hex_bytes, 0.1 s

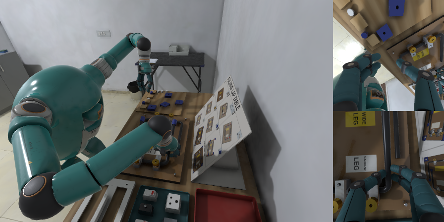R -10 510 470, 9 90 43, 98 0 -21, 7, tips 0 -13 145, 12 11 146, -12 11 146. L -135 407 851, -4 97 -24, 69 -14 -71, 34, tips 0 26 146, 12 -25 147, -12 -25 146. Base. Camera 563, -2 55 83, 100 4 0

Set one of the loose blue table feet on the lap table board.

80680082E80171A801FFF8008008008008008008008008008E474580F82884B6F6BB3800800800800800800800800800800800800
